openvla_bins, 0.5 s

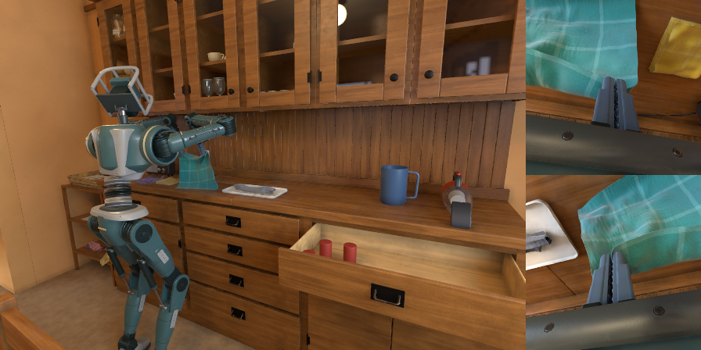R -353 -129 1679, 19 88 44, -85 -8 52, 2. L -507 -142 1774, 19 88 44, -85 -8 53, 2. Base. Camera 599, -3 -98 -20

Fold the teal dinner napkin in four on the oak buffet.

151 132 164 156 131 110 8 152 132 164 157 131 110 7 128 128 128
